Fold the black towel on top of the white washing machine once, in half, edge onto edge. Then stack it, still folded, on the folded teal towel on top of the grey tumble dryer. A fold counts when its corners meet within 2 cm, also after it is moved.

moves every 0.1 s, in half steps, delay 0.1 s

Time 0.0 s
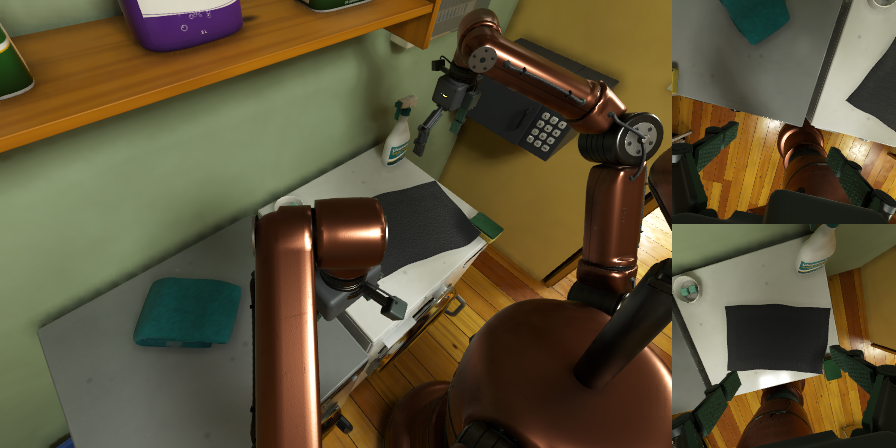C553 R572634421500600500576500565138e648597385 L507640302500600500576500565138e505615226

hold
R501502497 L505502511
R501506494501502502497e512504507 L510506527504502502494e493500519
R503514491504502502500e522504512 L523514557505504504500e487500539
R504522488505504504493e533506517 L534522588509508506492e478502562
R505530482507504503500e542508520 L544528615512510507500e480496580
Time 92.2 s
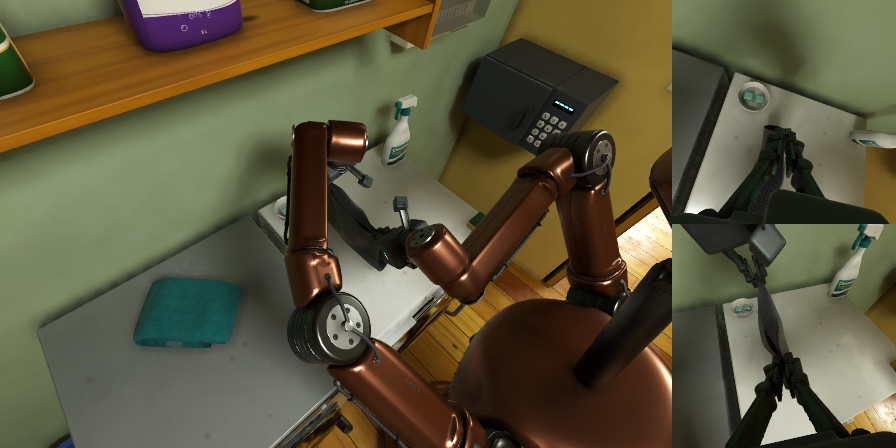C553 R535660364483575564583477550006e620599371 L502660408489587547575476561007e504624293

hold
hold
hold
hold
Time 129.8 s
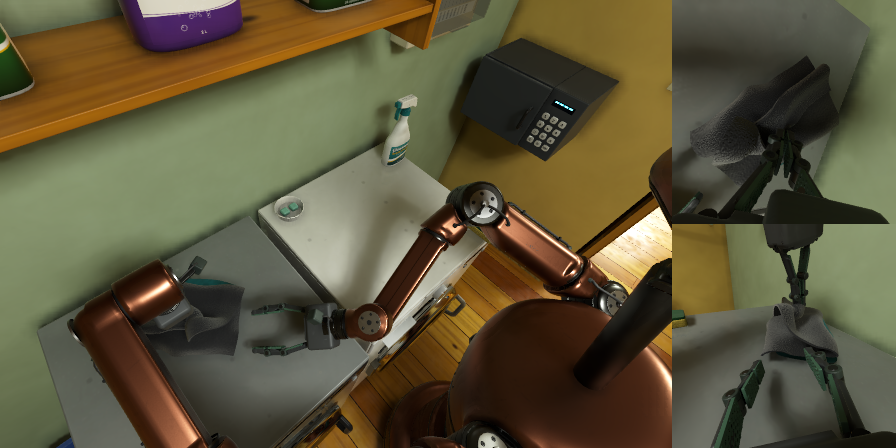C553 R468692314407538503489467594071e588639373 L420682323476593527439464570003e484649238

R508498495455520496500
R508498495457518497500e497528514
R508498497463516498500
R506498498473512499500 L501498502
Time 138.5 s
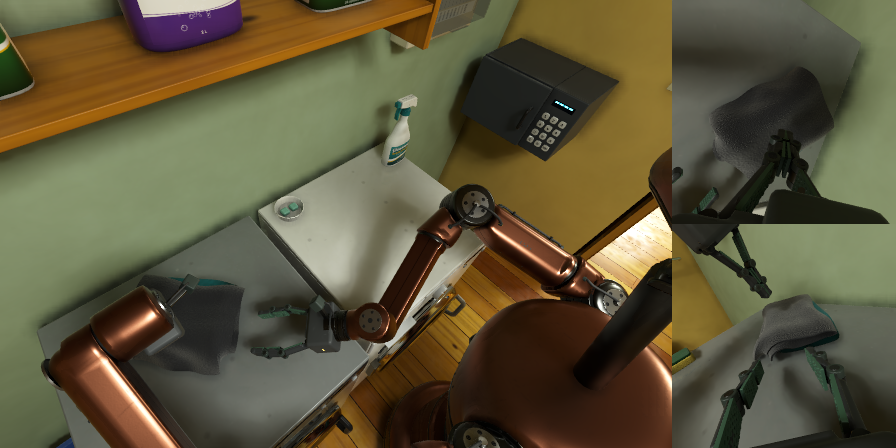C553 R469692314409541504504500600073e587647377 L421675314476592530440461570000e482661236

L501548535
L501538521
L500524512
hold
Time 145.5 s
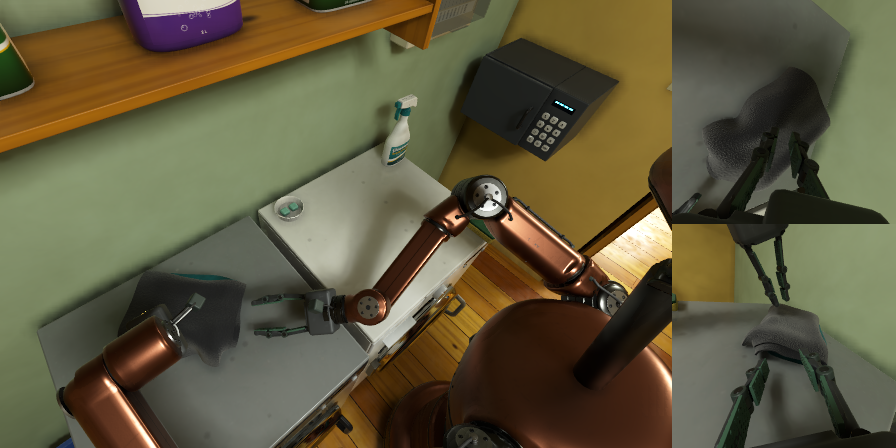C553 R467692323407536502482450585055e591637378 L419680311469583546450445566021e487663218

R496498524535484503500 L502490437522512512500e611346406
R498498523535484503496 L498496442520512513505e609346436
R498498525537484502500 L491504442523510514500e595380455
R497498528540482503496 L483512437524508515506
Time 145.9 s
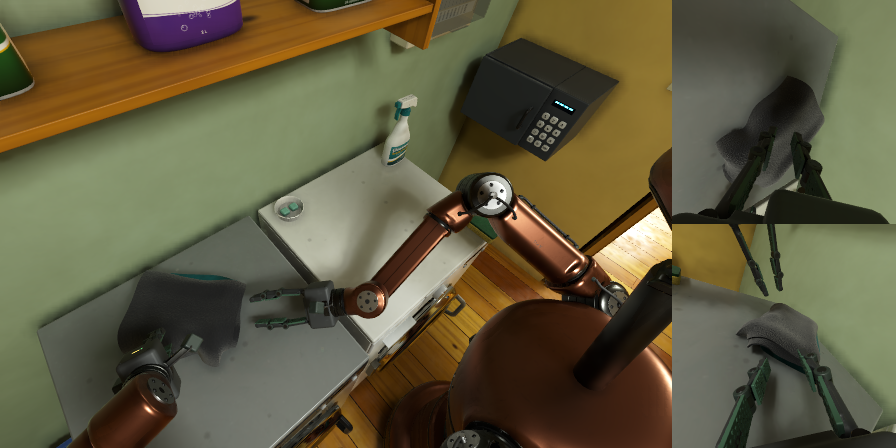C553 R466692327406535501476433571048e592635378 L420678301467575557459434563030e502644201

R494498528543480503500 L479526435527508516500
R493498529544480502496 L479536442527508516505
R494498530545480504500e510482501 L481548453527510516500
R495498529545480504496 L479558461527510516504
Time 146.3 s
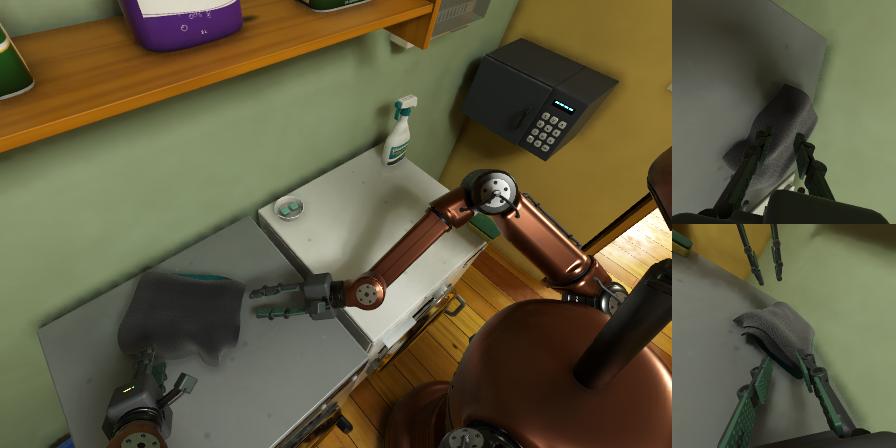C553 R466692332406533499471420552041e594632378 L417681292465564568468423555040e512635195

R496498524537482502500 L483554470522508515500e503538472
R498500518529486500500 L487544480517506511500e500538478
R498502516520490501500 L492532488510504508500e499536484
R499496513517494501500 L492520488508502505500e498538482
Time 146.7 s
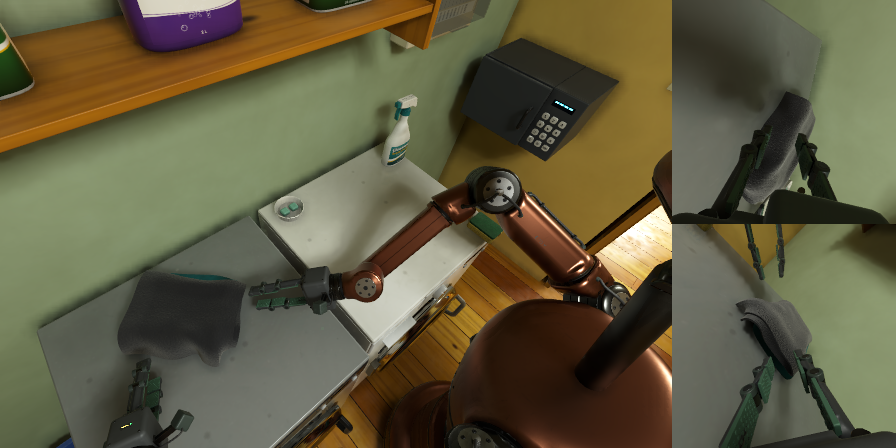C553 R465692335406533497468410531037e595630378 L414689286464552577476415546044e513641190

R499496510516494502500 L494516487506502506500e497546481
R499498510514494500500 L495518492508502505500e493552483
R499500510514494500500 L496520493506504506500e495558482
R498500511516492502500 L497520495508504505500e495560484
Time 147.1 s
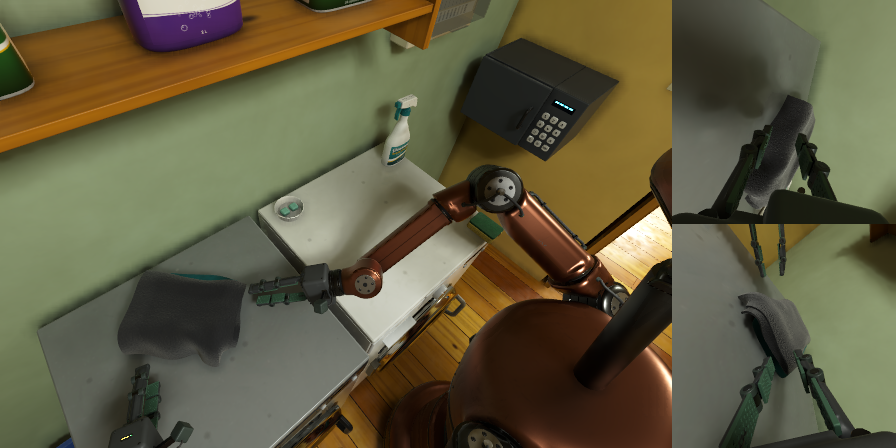C553 R464691337405532496468408521037e596629378 L413692284463548580480412543044e513647187

R499498510516492502500 L498520497508504505500e496562486
R500498507513494501500 L499516498e495550492
Le497534495
hold
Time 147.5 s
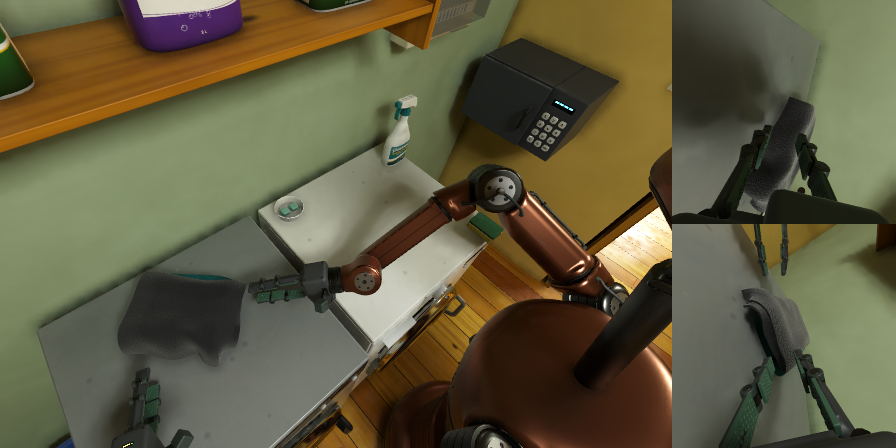C553 R464692339405532495467406513037e596629379 L412695284464544582482410540044e512656185

hold
hold
hold
hold
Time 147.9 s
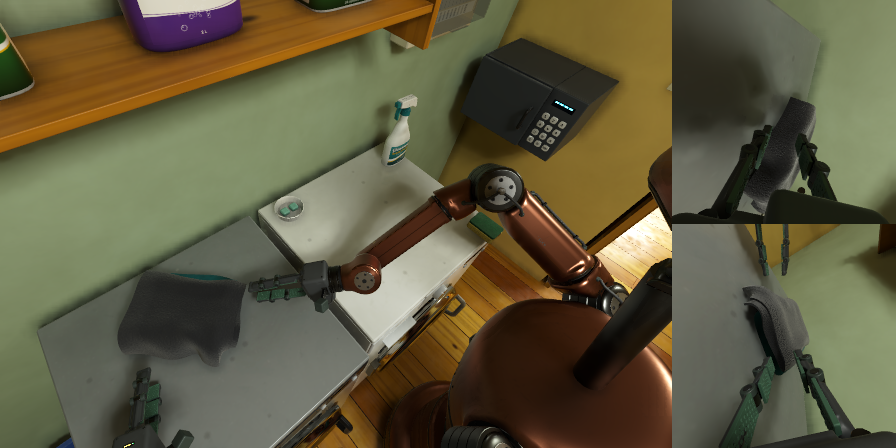C553 R464692339406532495467406511037e596629378 L412696284464543583483410539044e512658184

hold
R487500502
R473500503
R462502504
R457502504
R461502502
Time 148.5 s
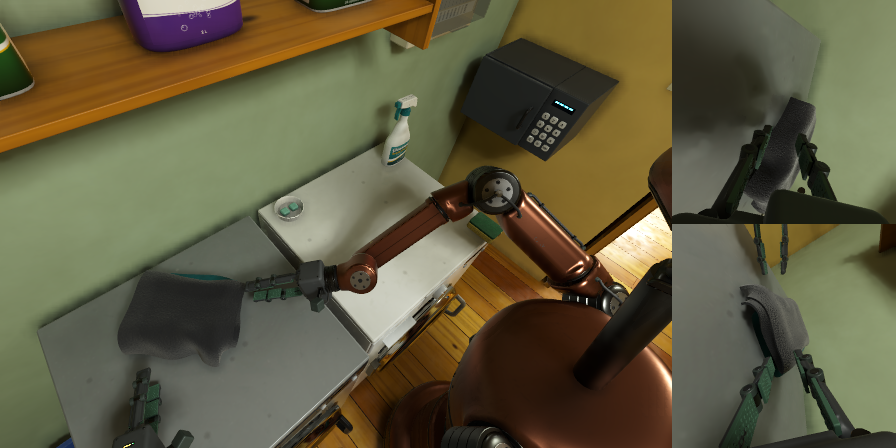C553 R461692339406532495467406511037e594631378 L412696284464543583483410540044e512658184

R465498501
R468494499
R473490499
R475484498
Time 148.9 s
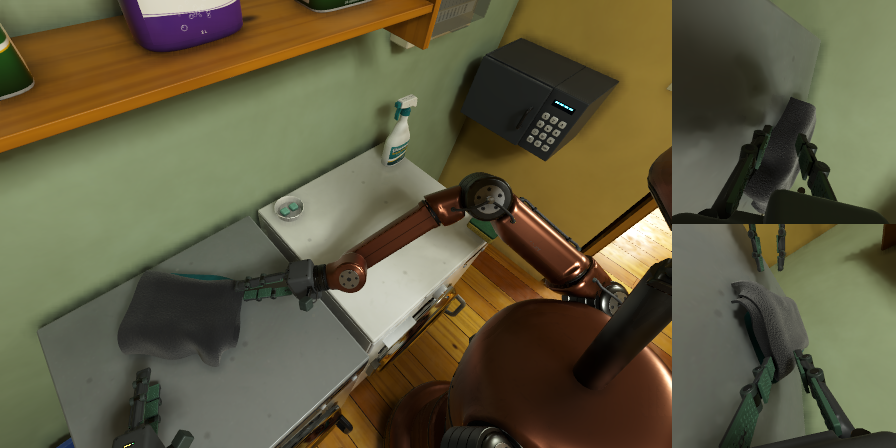C553 R455692339406533495467406511037e591634376 L412696284464543583483410540044e512658184

R477480498
R478478495
R476478496
R475482495
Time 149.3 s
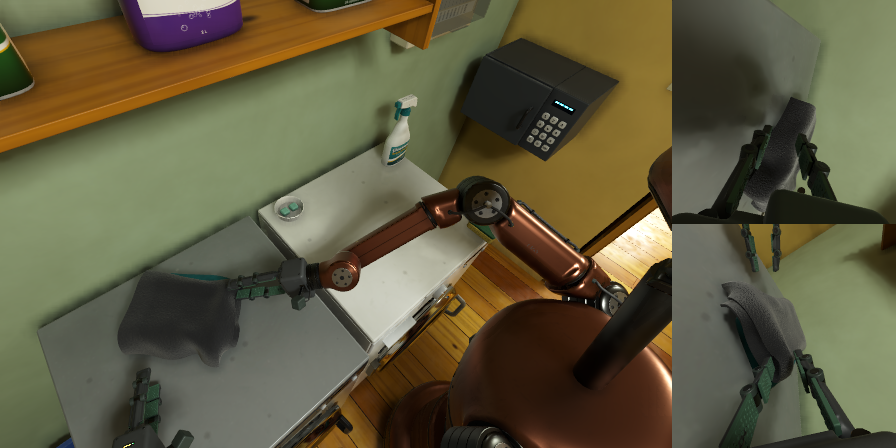C553 R451689339406533495467406511037e590635373 L412696284464543583483410540044e512658184

R475486495
R481492496
hold
hold
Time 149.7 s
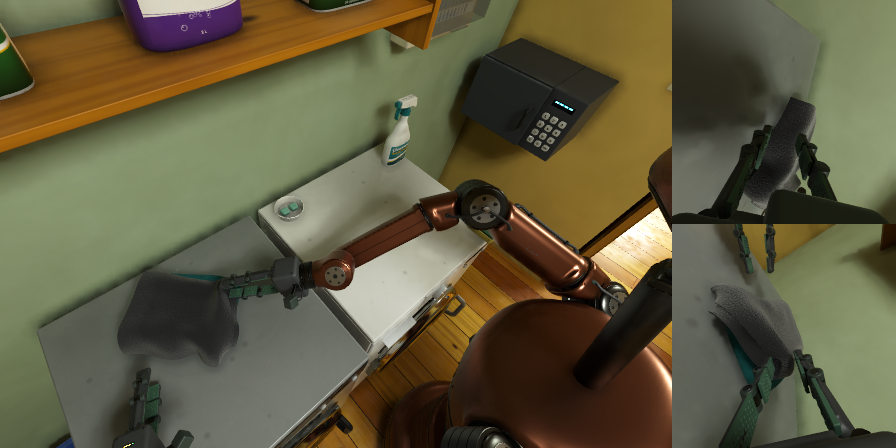C553 R447687338406533495467406511037e588635371 L412696284464543583483410540044e512658184

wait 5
R499500503
hold
hold
hold
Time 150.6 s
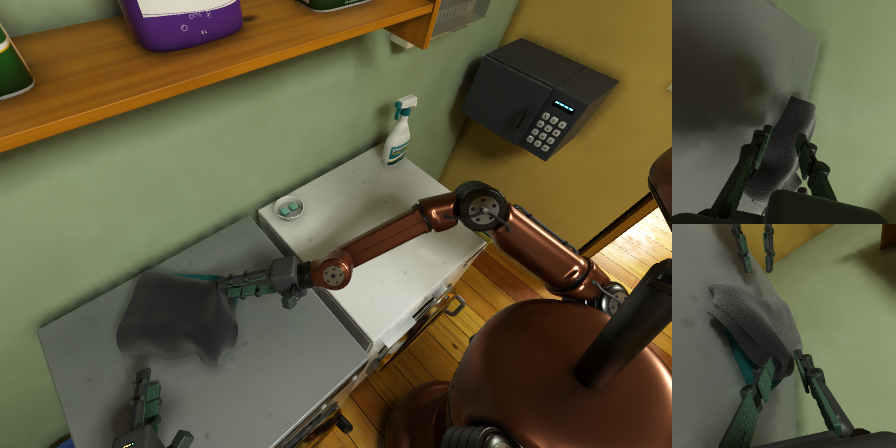C553 R446687339406532495467406511037e587636370 L412696284464543583483410540044e512658184

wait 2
R510502501
R519504500499500503500
R529508500e513492516
R534512501
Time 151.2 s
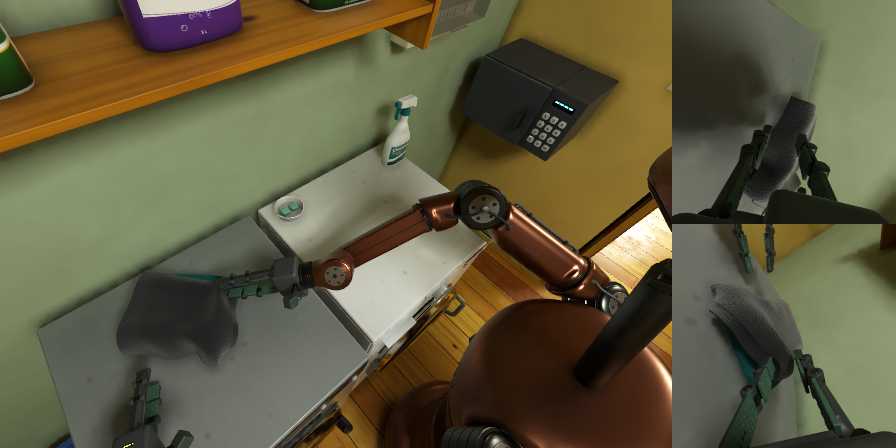C553 R448688339405532495468406511037e588636371 L412696284464543583483410540044e512658184

R535514503
R537516502
R539516501
R544516498500500500503
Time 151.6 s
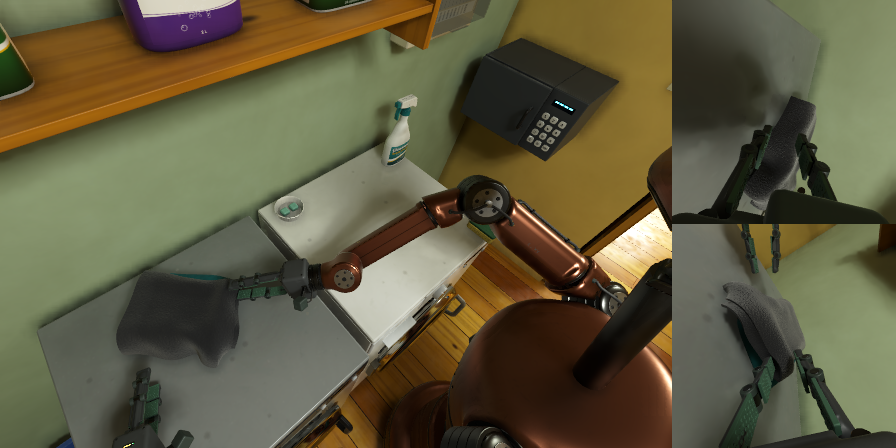C553 R453690339405531495468406511037e590635374 L412696284464543583483410540044e512658184

R548516490500500500503
R547514481500500500506
R537512461
R525512440500500500505e492474462
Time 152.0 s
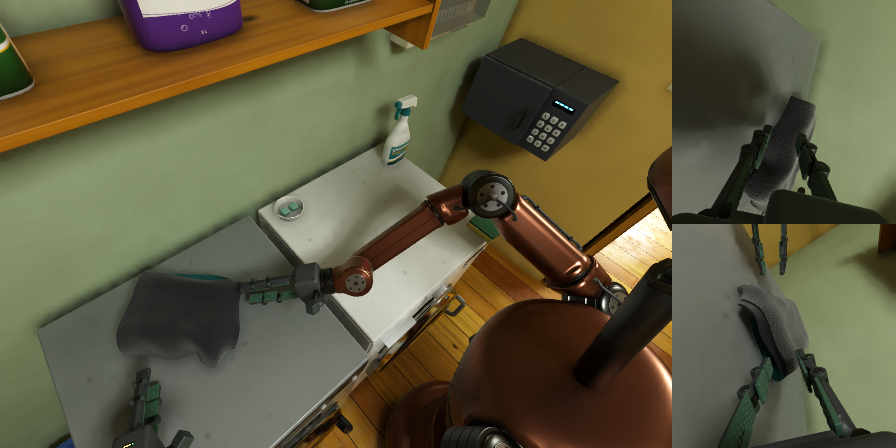C553 R460693337405531495468406511043e593633377 L412696284464543583483410539044e512658184

R515512424e480478444
R508512418502500499504e477478436
R507512426
R506510439
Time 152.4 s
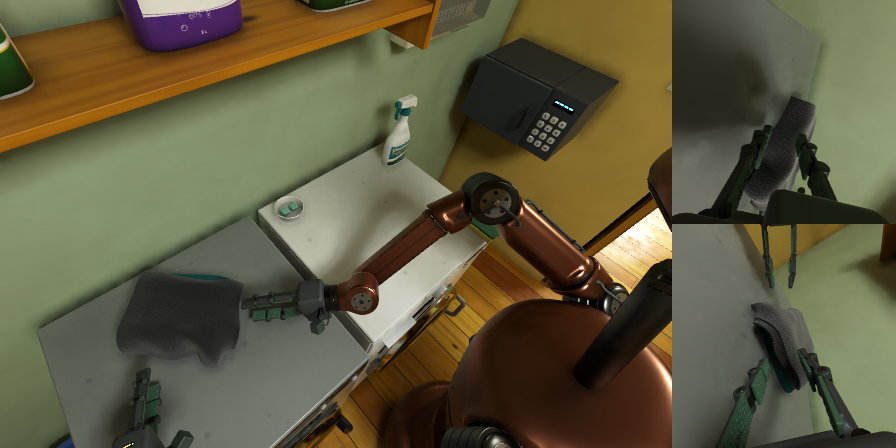C553 R462694326405531495468406511050e591630371 L412696284464543583483410539044e512658184

R504504459
R502502477
hold
hold
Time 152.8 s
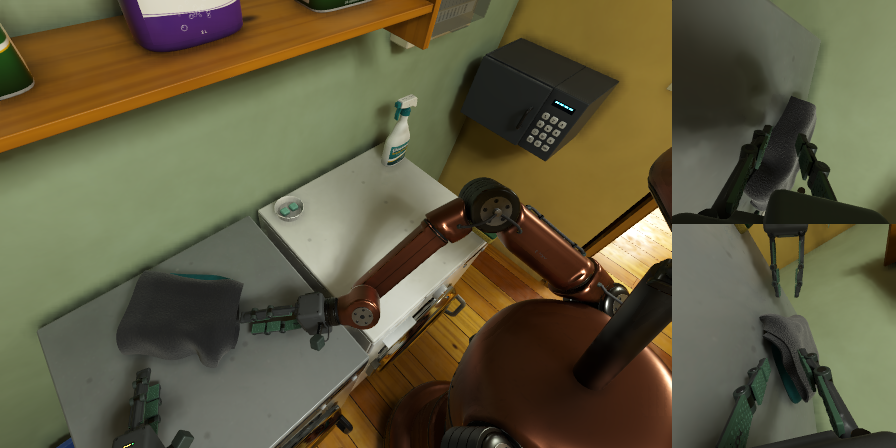C553 R462696320405532495468406511050e589628365 L412696284464543583483410540044e512658184

hold
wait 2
R488502500
R477504498
R465506497499500498500
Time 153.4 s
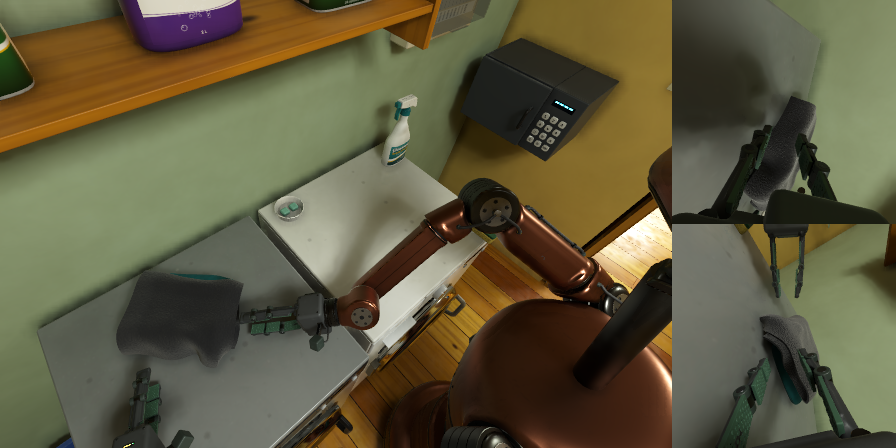C553 R462696320405532495468406511050e588629364 L412696284464543583483410540044e512658184

R462506496
R462504496
R463500498
R467496500
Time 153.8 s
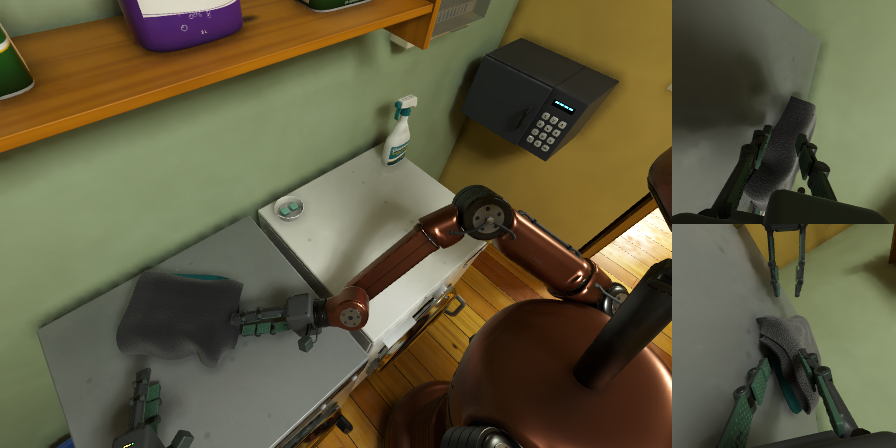C553 R456697319406532495467406511050e586632362 L412696284464543583483410540044e512658184

R471490500
R482482502
R491472501500500500497
R497466502
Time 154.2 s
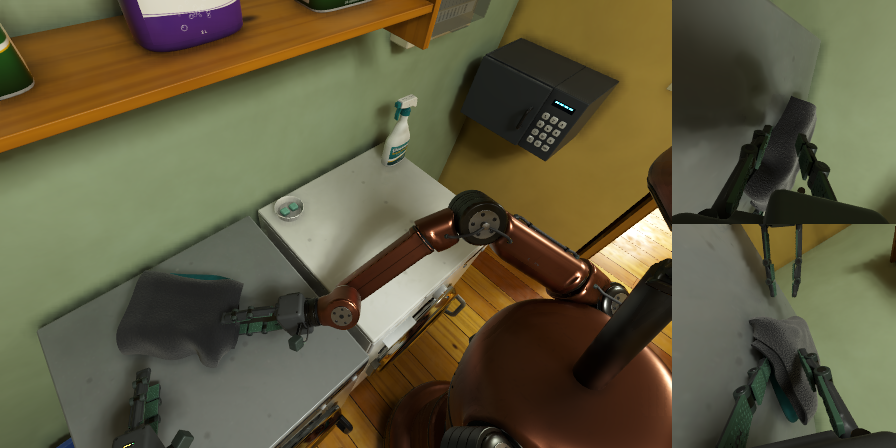C553 R451695319406532495467406511050e584635361 L412696284464543583483410540044e512658184

R498464501500500500495
R496466501
R491468501498500501497e506480487
R487472502e498492487
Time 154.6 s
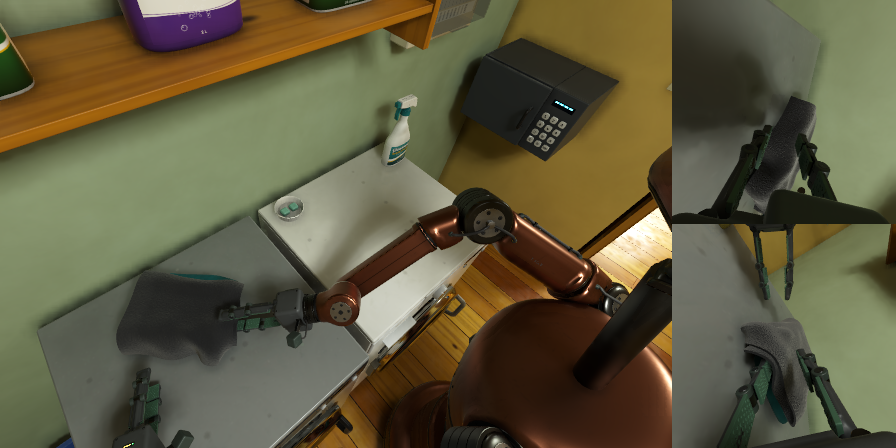C553 R451690320406533495467406511044e585632360 L412696284464543583483410540044e512658184

R482476502
R478484503
R473490503
R472494501
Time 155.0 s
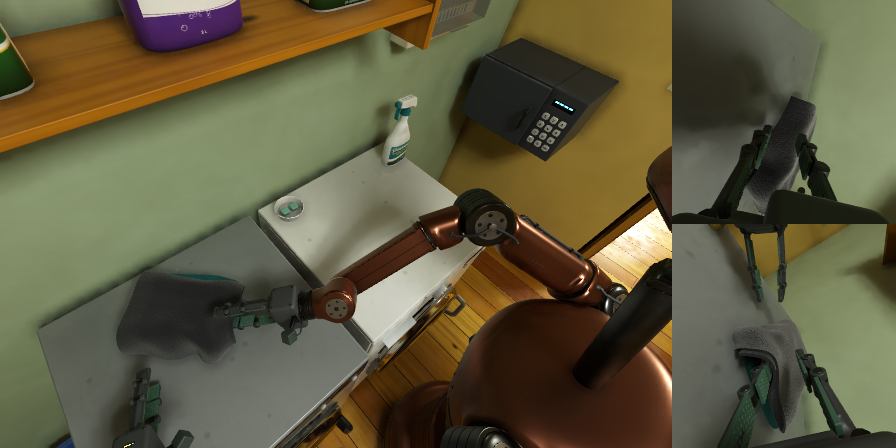C553 R448687320406532495467406512042e585631358 L412696284464543583483410540044e512658184

R474496500500500500497
hold
R489498502
hold
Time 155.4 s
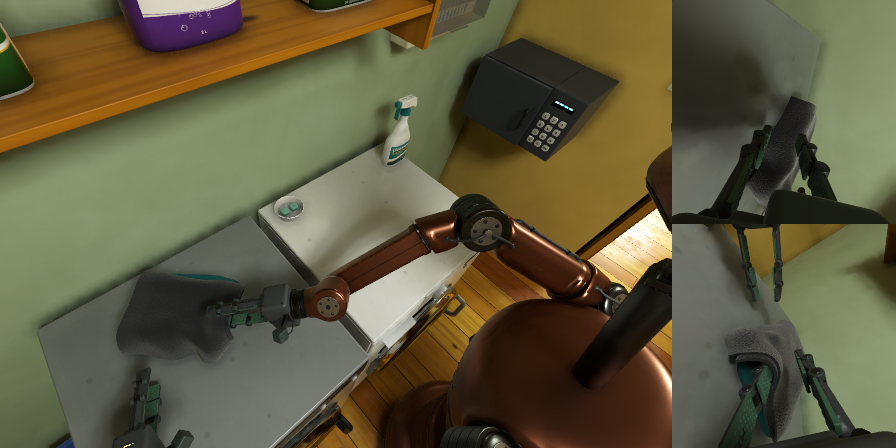C553 R444687320406532495467406512039e583633356 L412696284464543583483410540044e512658184

R500498500
hold
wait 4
R503504501501500502488 L508498502500500500503
R504508499501500502473 L514498503
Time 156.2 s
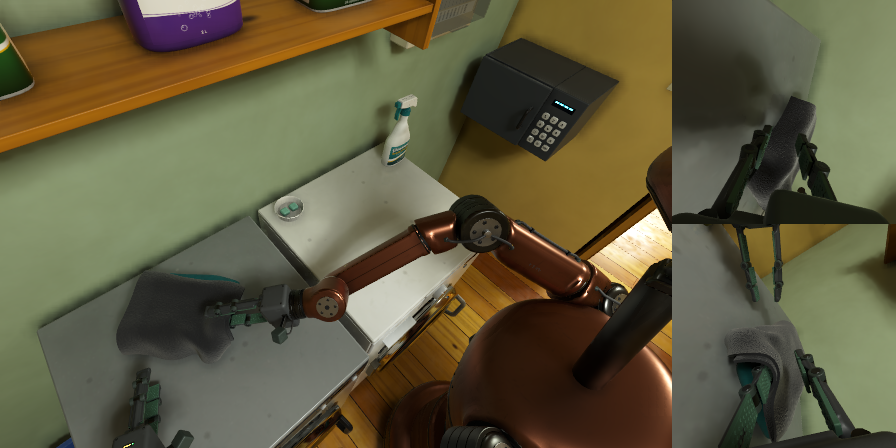C553 R443687320406532495467406512039e583634356 L412696284464543583483410540044e512658184

R507514500 L523498502
R509516499501500502466 L530496502
R509518499 L536496500
R509516499 L539496501500500500503
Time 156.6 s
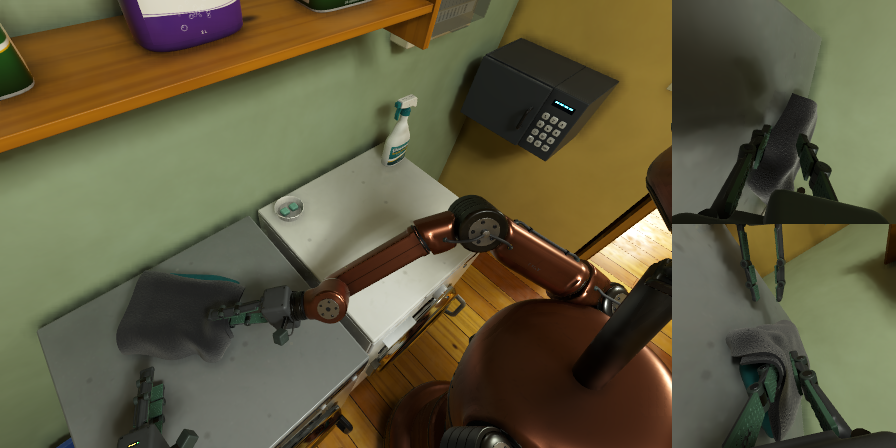C553 R444688320405532495468406511018e582635356 L415696284464543583483410540047e513658183

R506512498 L539498501
R503504501502500499500 L537498502
R499490506509500499500 L537496502
R495476510517500501500 L540496503500502500503
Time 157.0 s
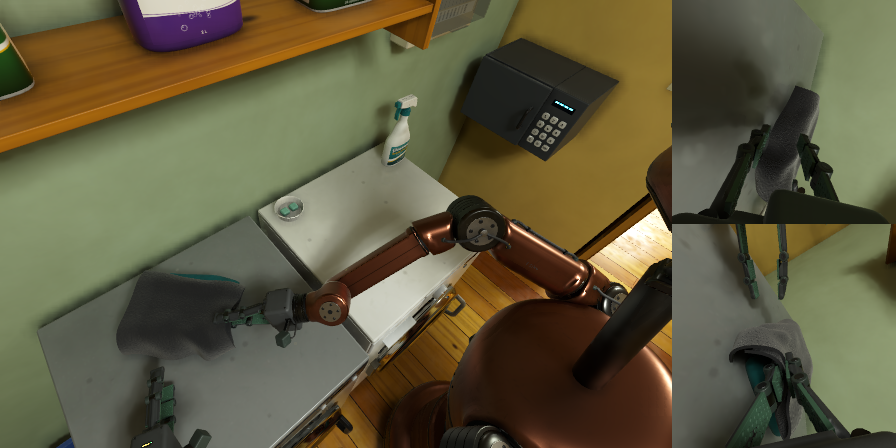C553 R445691320405532495468406511006e582636357 L420696284464543583483410540050e517659180

R491462515524500501500 L539498501
R488456518529502500500 L539496501
R487454520533502500500 L537498502
R485452522533502500500 L537498502
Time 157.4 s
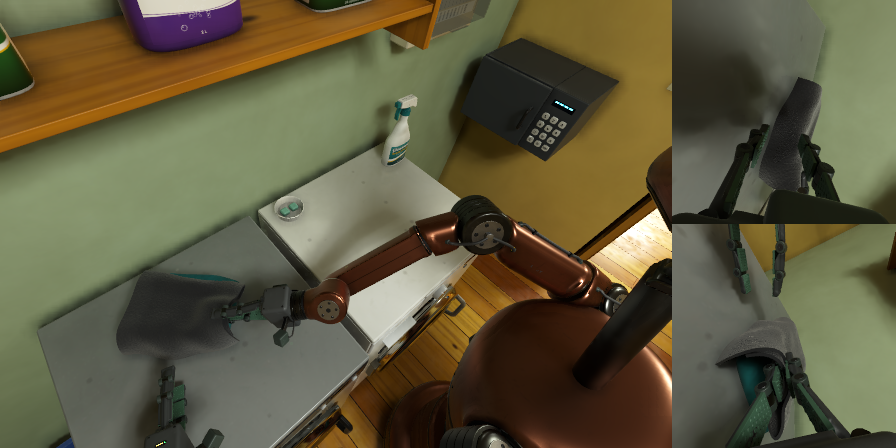C553 R444687322405532498468405501006e583632353 L426695284464543583483410540053e520659177

R486454519532500501500 L533496502
R488456518529500500500 L527498501500500500503
R493470512522500500500 L517498501
hold
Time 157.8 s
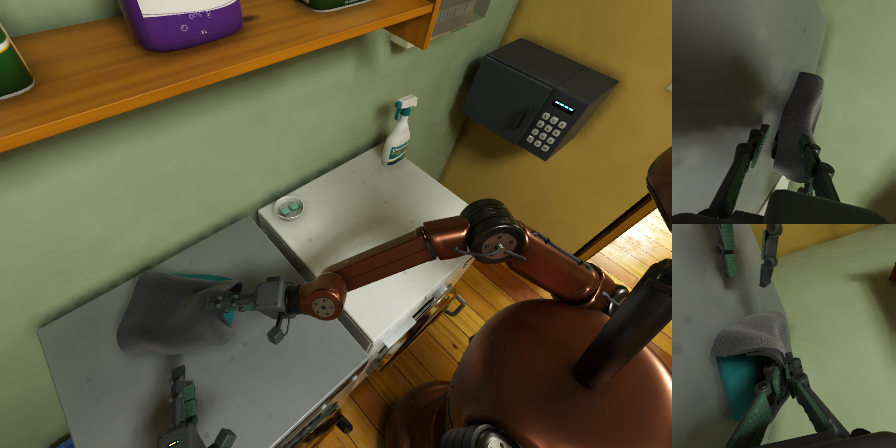C553 R441680325405532504468406486006e584626345 L431695285464543583483410540053e523659175

R501492504
hold
hold
hold
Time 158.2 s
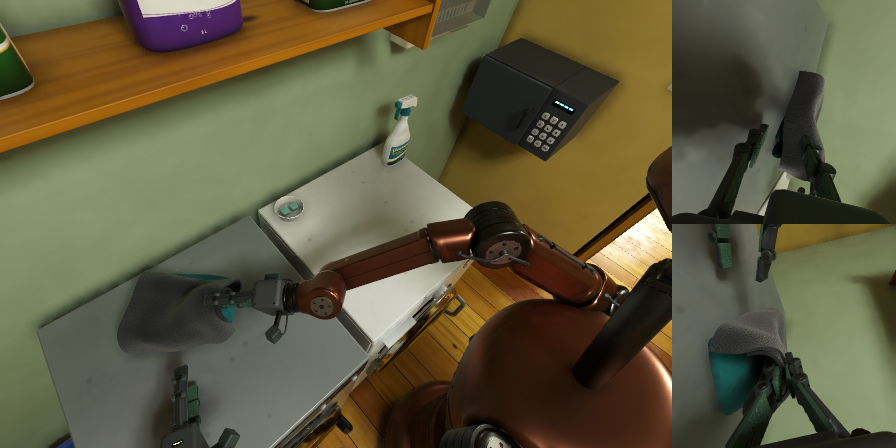C553 R441678325405532506468407481006e584625342 L432695285464543583483410540056e524659175

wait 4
L501500502
hold
hold
hold
R498496494503500501500 L500496512498500501510
R498492489506500501500 L499492524498500501524
R495488484508500502500e496500479 L498490537
R493486483510500501500e496500476 L498490544500500500535
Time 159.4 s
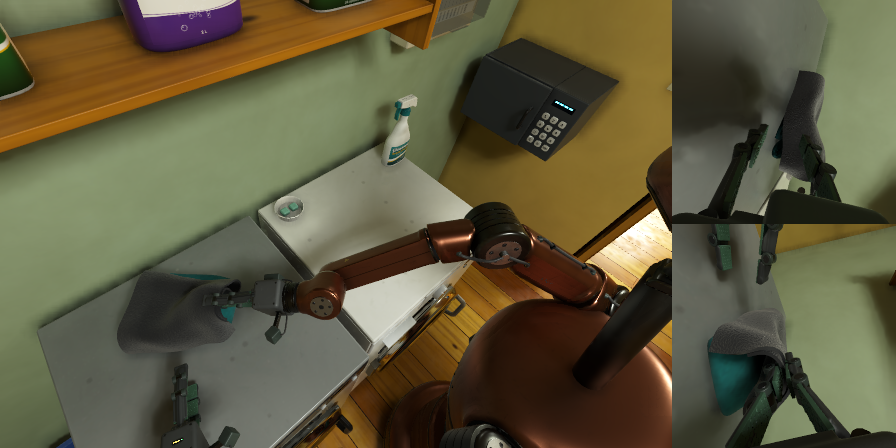C553 R440677325405532506468407480006e584625341 L432695286464543583483410540059e523658175

R493486483510500501500e494502476 L497490547
R492486481510500501500e500500474 L496490548500500500530
R493488483510500501500e497502478 L496488545
R493488483510500501500 L497488540
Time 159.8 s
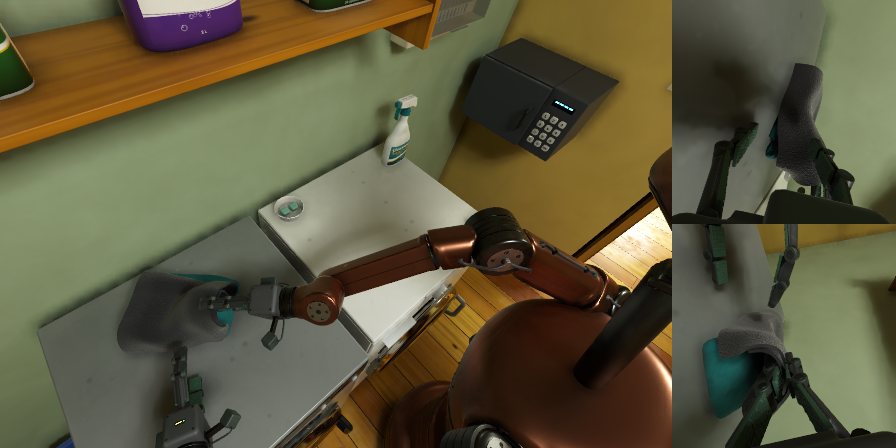C553 R439676322405531507468408476006e583625337 L431694293464544583483410540093e519656179

R497490488508500502500 L499492527
L501496516
hold
hold
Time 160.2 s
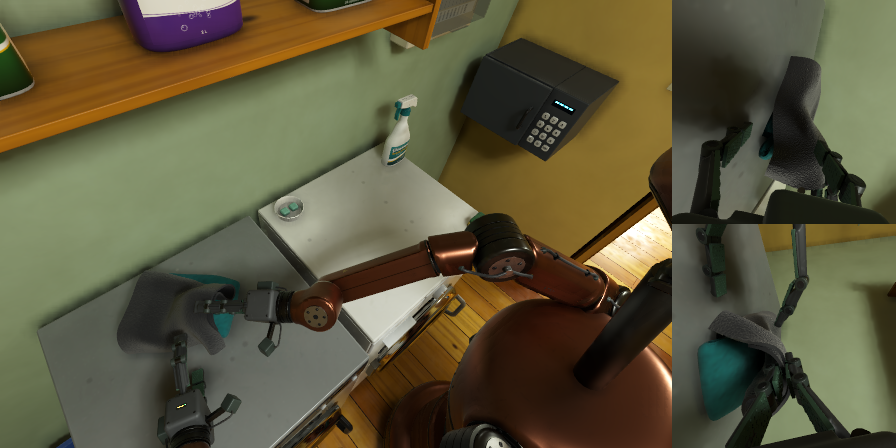C553 R438674320405531509468409472006e583625334 L431693298464544582483410540105e516655181

hold
hold
hold
hold
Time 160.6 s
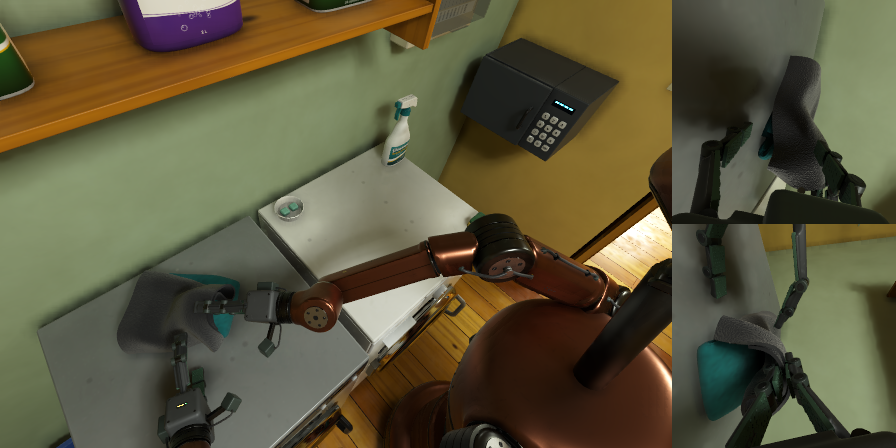C553 R438674320405530509468409472006e583625334 L431692298464544582483410540105e516655181

hold
hold
hold
hold
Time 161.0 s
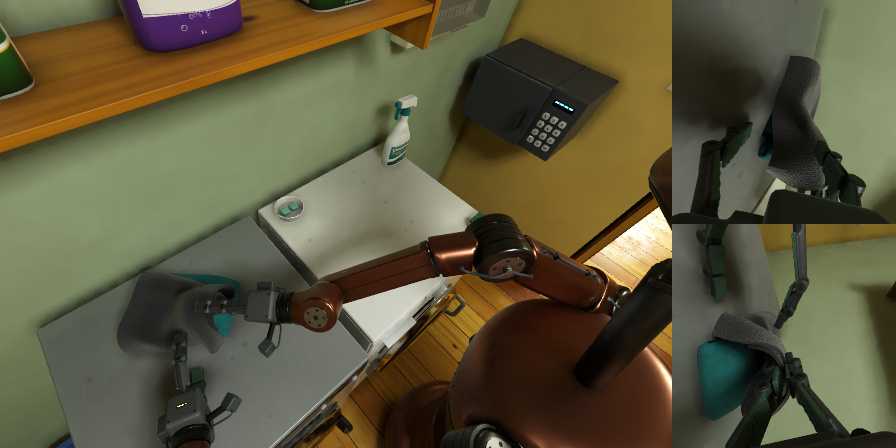C553 R438674320405530509468409472006e583625334 L431692298464544583483410540105e516655181

R500498493 L498496504500500500508
R500498486 L494494509500500500518
R501498476e496504486 L490492514
R500498471502500499500e498504487 L488492515500500500519
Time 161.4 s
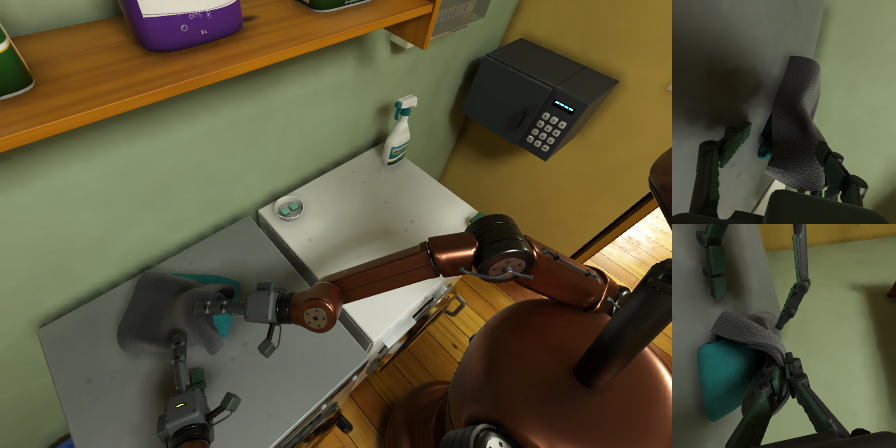C553 R438674319405530509468409472006e583625334 L430692299464544583483410540111e516655182

R500498471 L488490515
R500496474 L490492514
R500496481500498500500 L492492510
R501498487
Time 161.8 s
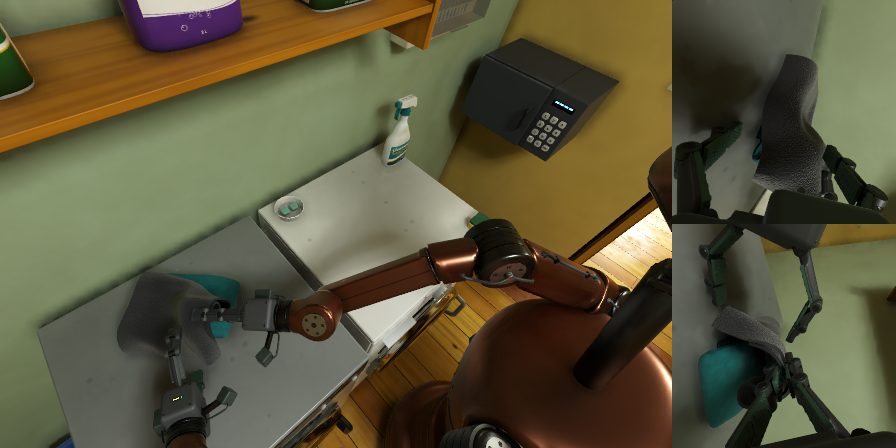C553 R438674315405531509468410472006e583626331 L428691301464544583483410540130e514654184

hold
hold
R503500501500500500500
hold
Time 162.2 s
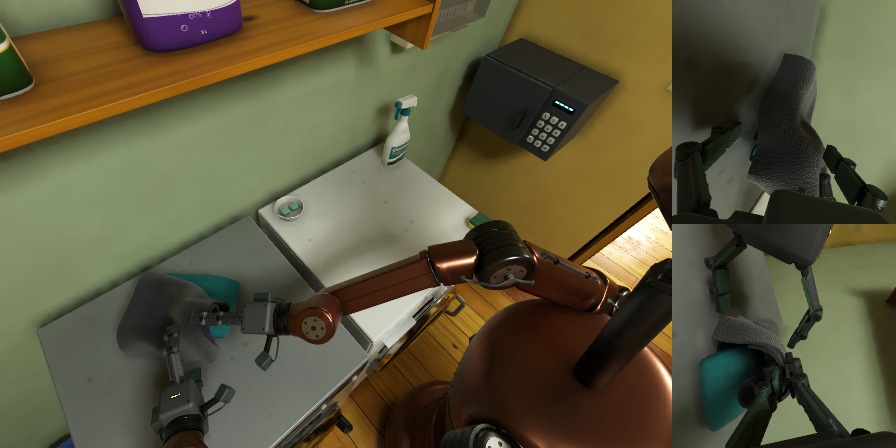C553 R438674314405531508468410471006e583626331 L428691301464544583483410540130e513654184

R501498502
hold
hold
hold
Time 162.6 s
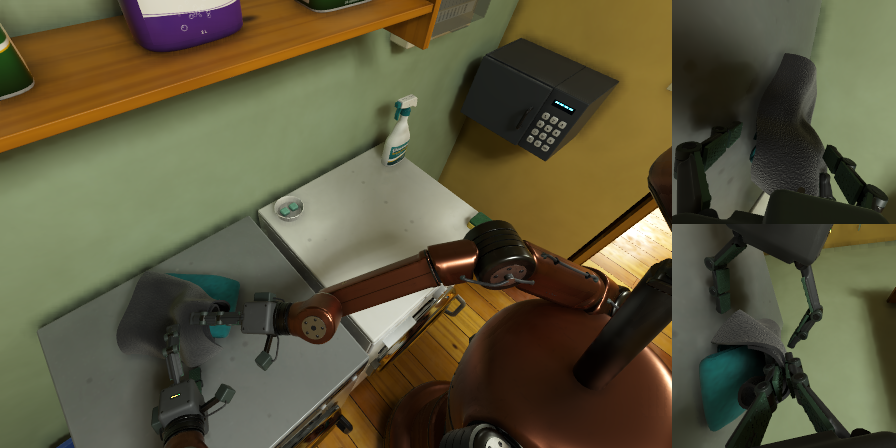C553 R438674314405531508468410472006e583626331 L428691301464544583483410540130e513654184

hold
hold
hold
hold
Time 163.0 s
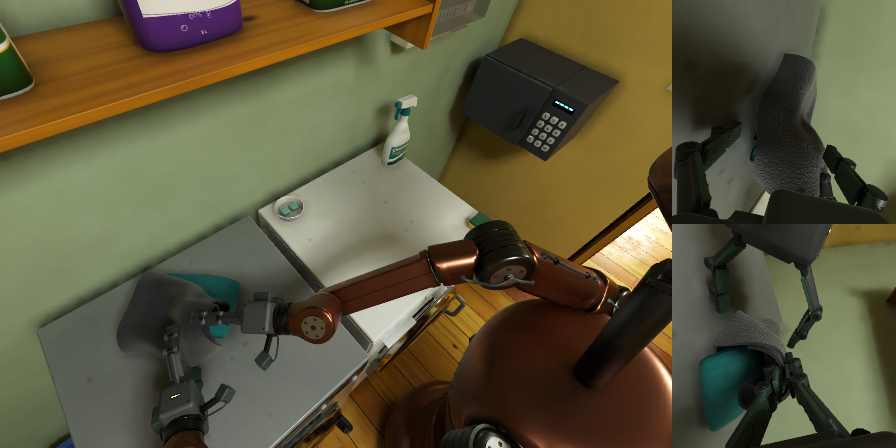C553 R438674314405531508468410472006e583626331 L428691301464544583483410540130e513654184

hold
hold
hold
hold
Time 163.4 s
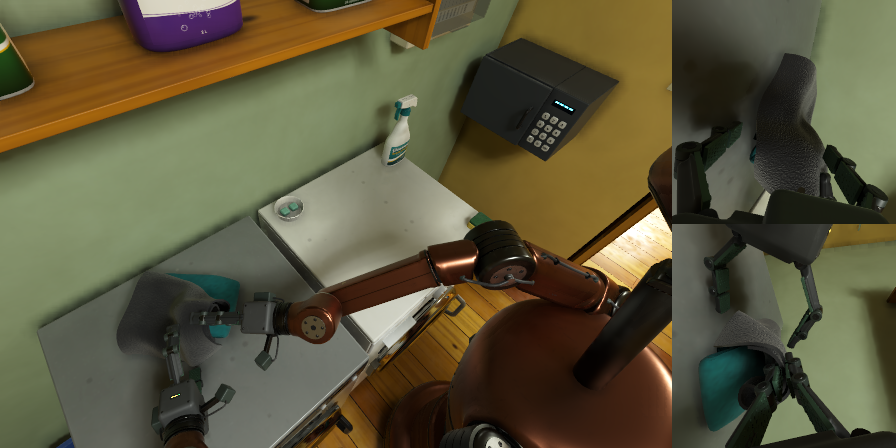C553 R438674314405531508468410472006e583626331 L428691301464544583483410540130e513654184

hold
hold
hold
L509494506500494500505
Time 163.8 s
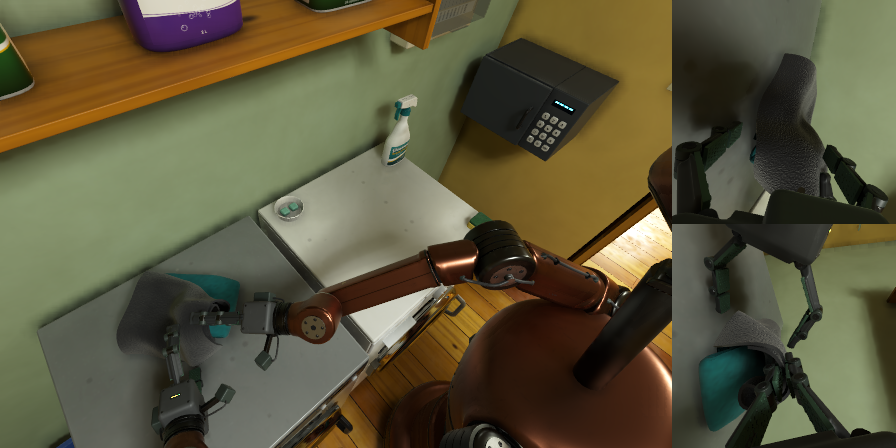C553 R438674314405531508468410472006e583626331 L428691301464544583483410540130e513654184

L514486515500488500508
L518480524502484499500
L513480530502484499500
L502484537502488499500
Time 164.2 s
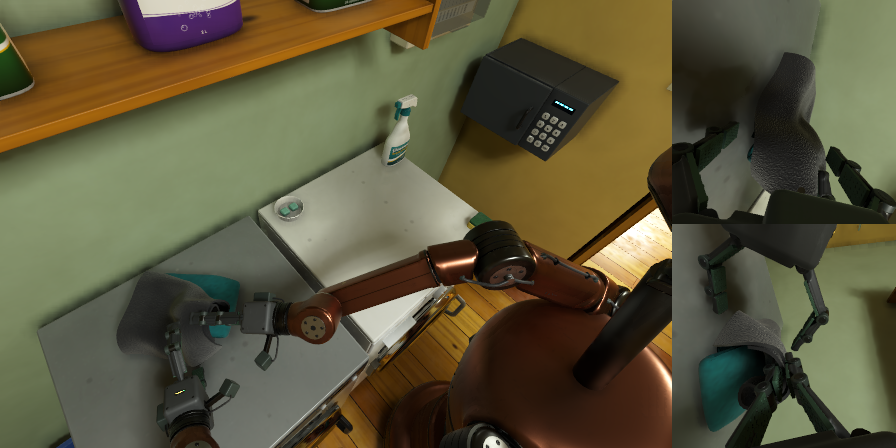C553 R438674314405531508468410472006e583626331 L429689303460544581481410539138e514652184

L492488536
L491484530
R503500501500500500500 L492478517500500500494
R505506508494500499500 L497478507
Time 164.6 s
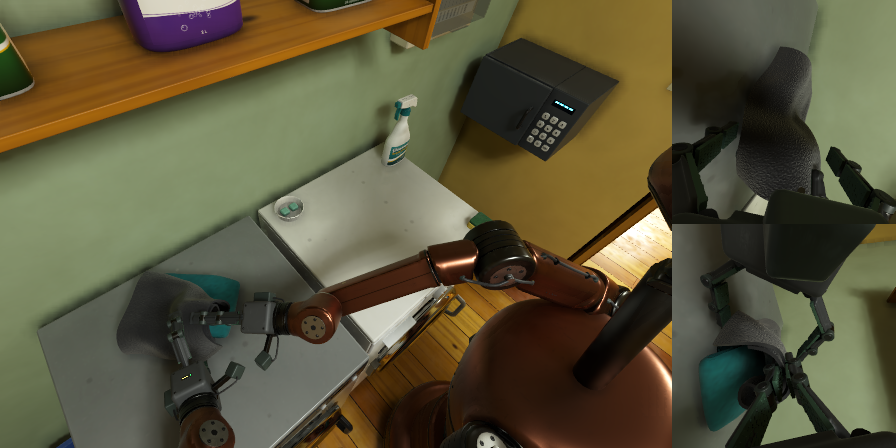C553 R438674314405531508468410472006e583626331 L429687308457543579478410538138e511649187

R509512518487500499500e498508552 L501482497498500501488
R512518526481500500500 L505488492
R514522532477500501500 L508492490500500500490
R515524533474500500500 L510492489
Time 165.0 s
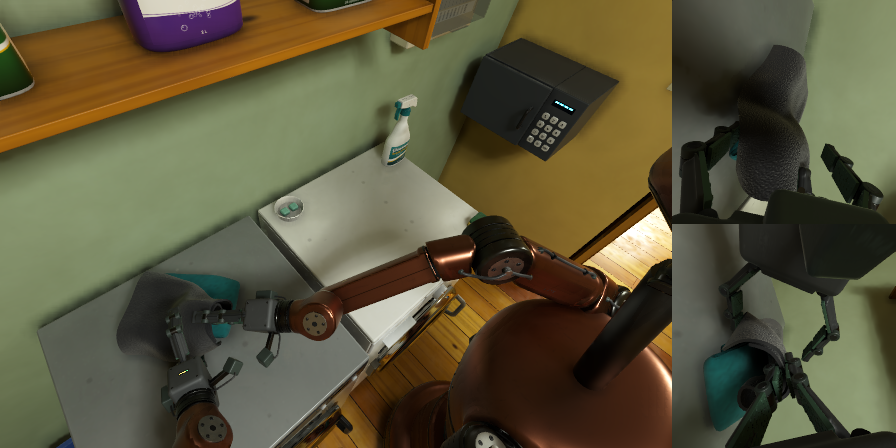C553 R439676315406532507467409476006e582626336 L428685309456544579479410538125e511648188

R516524532474500500500 L510490489501500502489
R515526531474500500500 L508492490
R518530527474500500500 L508492490500500500489
R517532522476500499500 L507492488500500500500
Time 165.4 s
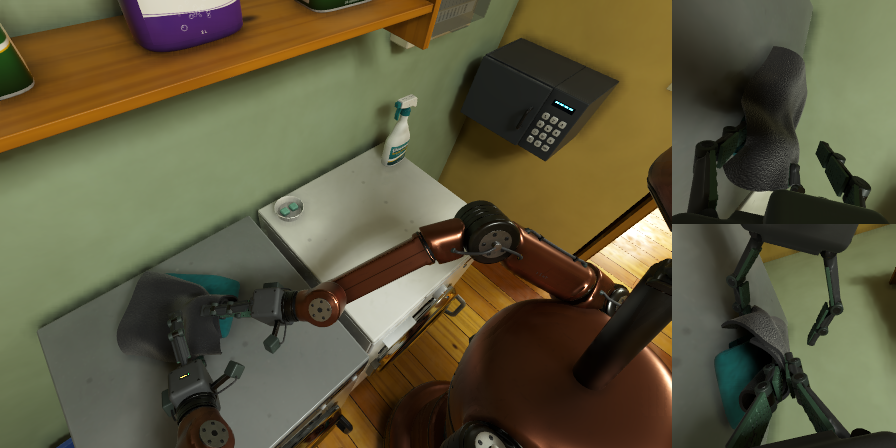C553 R441679320405532503468406488006e582630349 L429684307456543579479410538111e513648186

R518534517476500499500 L508492487500500500489
R517534511478500500500 L508492487
R517536508478500500500 L510492489500500500490
R518534505478500500500 L508494490
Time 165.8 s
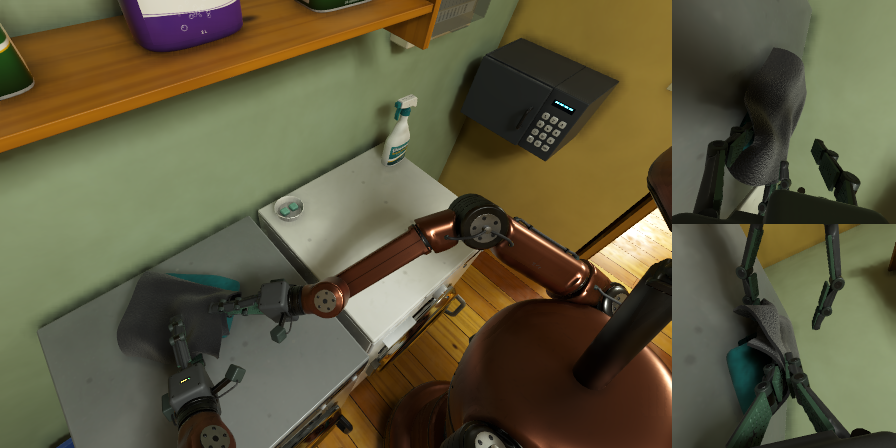C553 R443685323406533499467406500006e583635359 L430683305456543579479410538096e514648185

R515530505481500500500 L505494490
R511522502486500500500 L505496492
R507514503
hold
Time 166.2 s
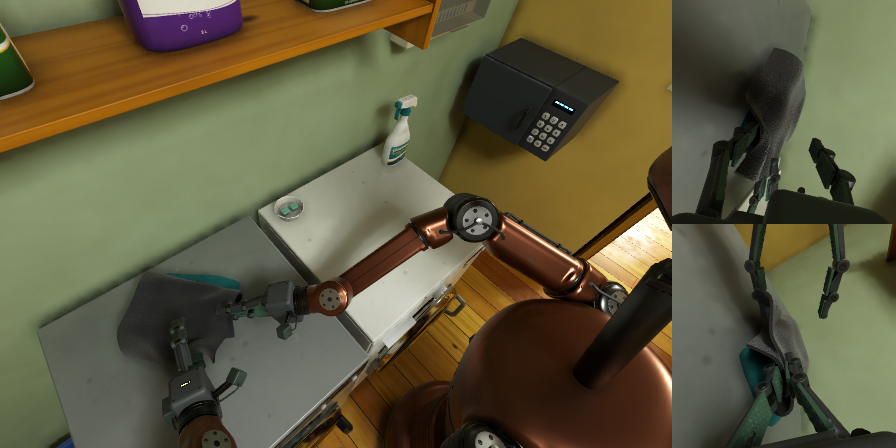C553 R446690324405532496467406509006e583641366 L431682304456543579479410538090e516648184

hold
hold
R502498499
hold
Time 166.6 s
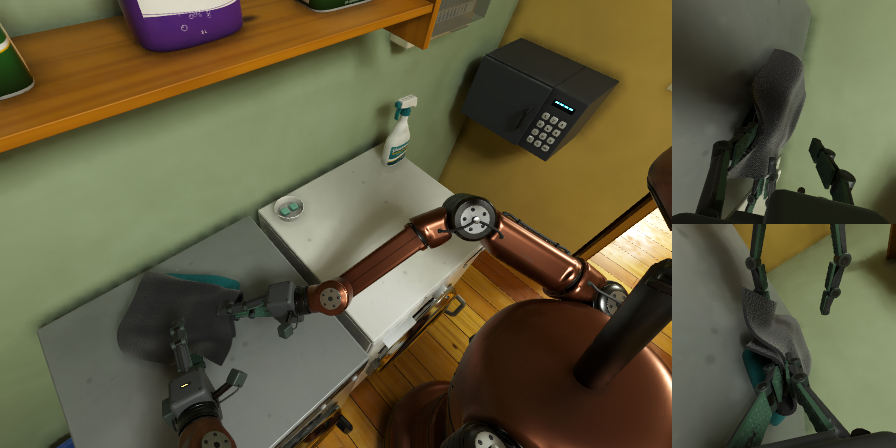C553 R446690324405532495467406511006e583642367 L431682303456543579479410538090e516648184

hold
hold
R503498498
hold
hold
